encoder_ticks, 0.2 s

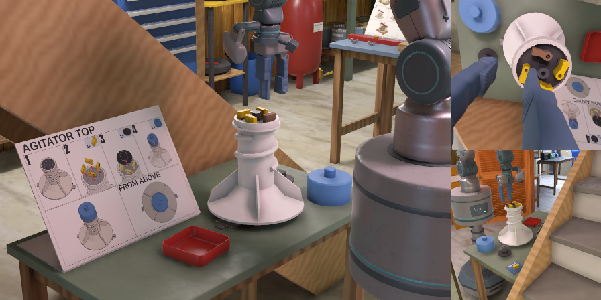R joints -10 24 114 0 41 1, 509 81 311, 1 0 -100, -15 99 0, 41. Torso joints 255. Base. Camera -925 1053 778, 81 -48 -34, -51 -86 0
1938,2323,3348,2046,2512,2060,41,255,0,0,2048

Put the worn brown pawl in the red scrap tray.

1899,2307,3390,2052,2491,2049,41,255,0,0,2048
